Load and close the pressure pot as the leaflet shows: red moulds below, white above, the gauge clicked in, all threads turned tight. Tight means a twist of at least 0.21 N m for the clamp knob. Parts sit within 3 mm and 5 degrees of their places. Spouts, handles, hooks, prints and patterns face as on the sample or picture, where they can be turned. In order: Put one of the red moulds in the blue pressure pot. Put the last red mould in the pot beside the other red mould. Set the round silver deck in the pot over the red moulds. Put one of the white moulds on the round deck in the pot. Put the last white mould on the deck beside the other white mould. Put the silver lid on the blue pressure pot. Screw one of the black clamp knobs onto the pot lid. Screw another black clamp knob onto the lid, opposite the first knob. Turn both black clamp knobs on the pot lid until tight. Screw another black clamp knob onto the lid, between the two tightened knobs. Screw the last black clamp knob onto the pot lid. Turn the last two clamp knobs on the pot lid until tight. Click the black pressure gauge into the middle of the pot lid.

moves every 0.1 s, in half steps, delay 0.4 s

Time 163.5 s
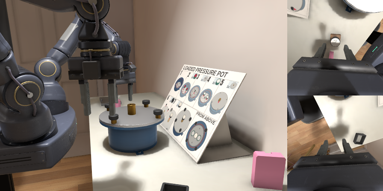C512 R474535370500600500600500492047e402452351 L476557487500600500416500446059e430458536

hold
L498506500500490500500
L498516500500480500500
L498532500500474500500
L498546500500474500500e529518500
L498548500500482500500
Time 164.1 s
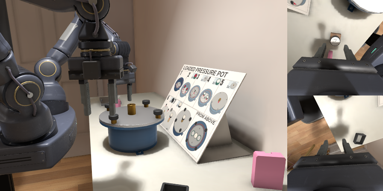C512 R474535370500600500600500492047e402452351 L475558488500600500418500443059e429458536

L498544500
L498530500
L498518500
hold
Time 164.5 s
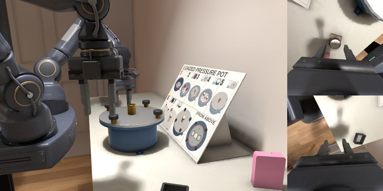C512 R474535370500600500600500492047e402452351 L475565487500600500429500429059e433460535

hold
hold
L500500502500500500472
hold
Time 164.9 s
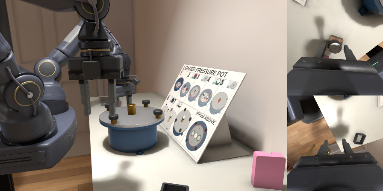C512 R474535370500600500600500492047e402452351 L475571487500600500430500428059e438463535

hold
L498498500
hold
hold
hold
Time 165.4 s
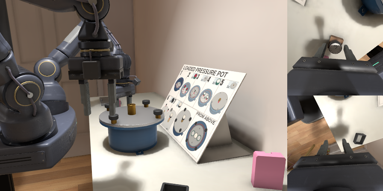C512 R474535370500600500600500492047e402452351 L475571487500600500430500428059e438463535

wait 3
L498488502
L498476502
L498466500498504498500
L498460500500510500500
L498456498500520500500
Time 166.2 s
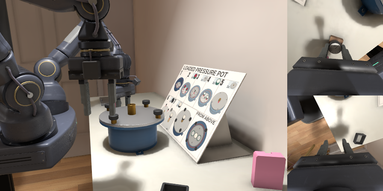C512 R474535370500600500600500492047e402452351 L475571487500600500430500428041e438463535

L501456494500532500500
L502456490500538500500
L501460484500538500500
L502462480500538500500
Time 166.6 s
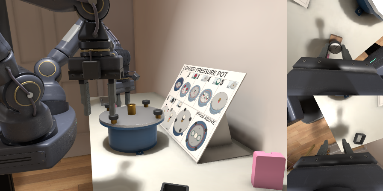C512 R474535370500600500600500492047e402452351 L475565487500600500428500430041e434460535

L503464476500538500500
L504468472500538500500
L506472471500538500500e515508499
L506474469500538500500e519510498
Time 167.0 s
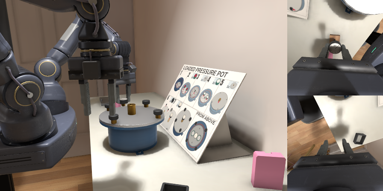C512 R474535370500600500600500492047e402452351 L476556485500600500413500450041e431459536

L507474467500538500500e522508494
L506476462500538500500e523508488
L506480462500536498500e523510488
L506482462500538498500e525512487
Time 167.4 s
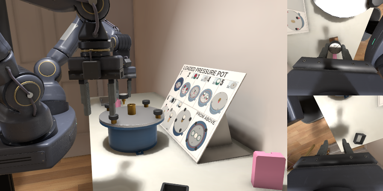C512 R474535370500600500600500492047e402452351 L477550479500600500403500476041e432459535

L508482463500538500500e526510485
L508484463498538500500e528512483
L508484461498538500500
L506484462500536500500
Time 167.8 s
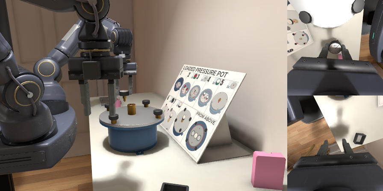C512 R474535370500600500600500492047e402452351 L479545472500600500400500504041e437461533

L506484460500538500500
L506486460500538500500
L508486463500538500500
L508484461500538498500
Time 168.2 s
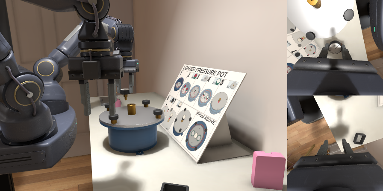C512 R474535370500600500600500492047e402451351 L481542464500600500405500531041e443463529

L506484460500538498500
L506486462500538500500
L508484463498538500500
L508484461498538500500
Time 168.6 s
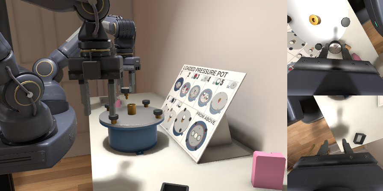C512 R474535370500600500600500492047e402451351 L483539456500600500417500556041e448466524

L508484461500538500500e525520468
L506486460500538500500
L506484460500538500500
L508484463500538498500
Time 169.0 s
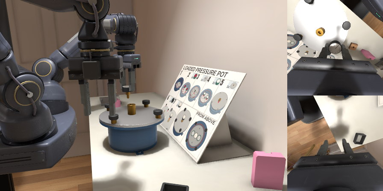C512 R474535370500600500600500492047e402451351 L485536447500600500436500577041e453469518

L505486464500538498500
L505488468498538500500
L504488478500534500500
L502492488500522500500
